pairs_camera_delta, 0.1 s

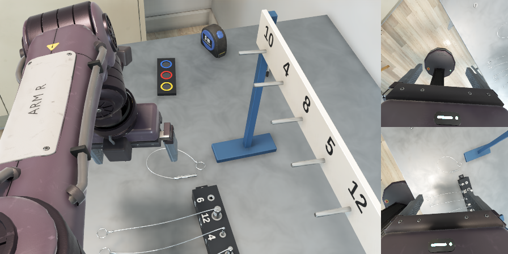R -87 43 704, 12 45 88, 99 -4 -11, 110. L -386 -110 730, -2 63 77, 89 36 -27, 110. Camera 754, 2 -63 -77

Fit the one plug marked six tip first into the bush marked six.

R: position x=+6 y=-16 z=+33 rotation rx=+5.0 ry=-0.8 rz=-14.4 | L: position x=+0 y=+1 z=+0
